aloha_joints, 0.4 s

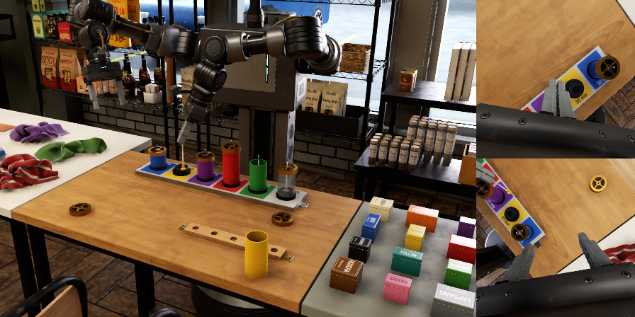R joints 122 53 -104 109 -72 22 94, 525 -295 243, 20 31 -93, 85 -53 0, 73. L joints 109 6 -102 104 -57 -1 134, 511 -60 156, 23 -36 -90, -84 -55 0, 1. Torso joints 657. Base. Camera 1736 603 669, -86 -34 -38, -37 93 1
[1.909, 0.108, -1.784, 1.814, -0.992, -0.015, 2.330, 0.01, 2.136, 0.918, -1.821, 1.909, -1.248, 0.381, 1.648, 0.67, 0.657, 0.000, 0.000, 0.000]

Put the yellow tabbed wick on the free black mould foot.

[1.918, 0.009, -1.742, 1.904, -1.016, -0.065, 2.462, 0.00, 2.135, 0.915, -1.821, 1.907, -1.248, 0.380, 1.650, 0.67, 0.657, 0.000, 0.000, 0.000]
